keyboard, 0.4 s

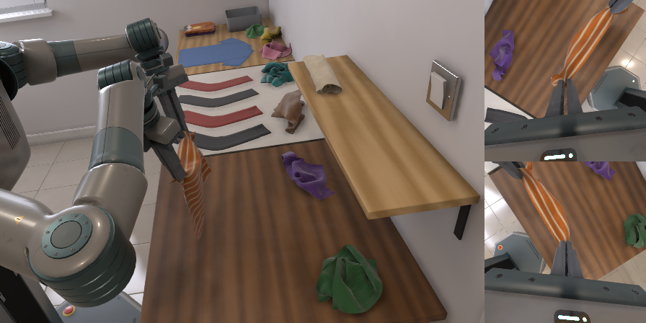R -203 506 720, 16 96 23, 82 0 -57, 2. L -221 511 916, 20 96 -19, -70 0 -72, 7. Base. Camera 1528, -6 56 82, 99 11 0

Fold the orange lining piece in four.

R> a28 f29 s1 z3 L> a29 f40 s1 x1
